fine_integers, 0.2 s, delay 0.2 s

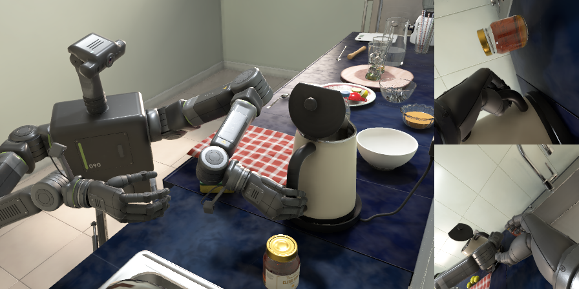R 544 141 200, -22 98 -4, 98 22 0, 64, tips 15 7 125, 21 86 126, 4 87 125, -12 87 122, -28 89 109. L 577 447 86, -7 90 -44, -100 -8 0, 0, tips 11 -33 122, 22 -52 126, 4 -42 122, -13 -47 122, -26 -49 108. Camera 1199 136 654, -85 18 -50, 24 97 -5
54382,14102,20038,-10704,-13333,-10283,6399,1525,745,12496,2099,8629,12570,402,8660,12536,-1244,8748,12170,-2751,8895,10907,57745,44745,8641,-16070,14844,10059,0,1107,-3270,12225,2158,-5188,12606,431,-4198,12228,-1251,-4706,12201,-2598,-4875,10837

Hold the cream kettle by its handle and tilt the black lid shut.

54237,14272,20082,-10697,-13347,-10274,6448,1536,712,12496,2096,8649,12569,404,8679,12538,-1247,8729,12170,-2717,8867,10912,54196,42902,8706,-14970,15634,9319,0,2001,-6476,10824,1823,-2509,11290,476,-3897,12030,-1251,-4699,12201,-2646,-4926,10836
